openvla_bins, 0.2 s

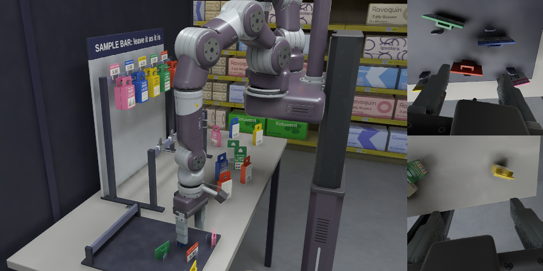R 236 -193 1687, -1 94 35, 36 -32 88, 94. L -34 265 1011, 0 94 35, 57 -29 77, 68. Base. Camera 1480, 1 -94 -35

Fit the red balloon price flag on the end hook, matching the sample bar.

128 128 128 128 128 128 255 132 135 124 127 122 124 185 128 128 128
